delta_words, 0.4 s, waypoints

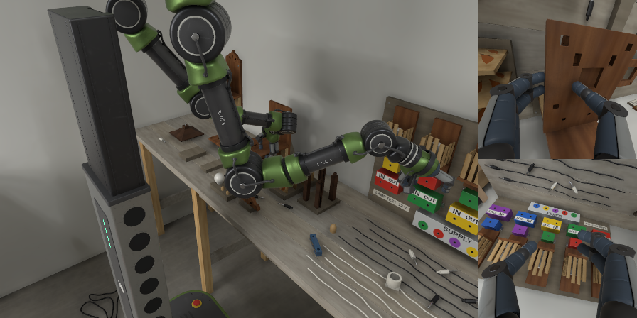R 494 556 801, 52 79 31, -73 24 64, 63, tips 0 -41 145, 12 39 146, -12 39 146. L 99 767 1404, -17 94 30, -56 -34 75, 40, tips 0 31 145, 12 -25 146, -12 -26 146. Base. Camera 1711, -1 50 87, 100 3 0

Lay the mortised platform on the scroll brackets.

R right 0 open 1t500500501i500501501m500501501 L down 4 tipnear 2 tipright 2 close 15t500468487i500523493m500523492 B500500500
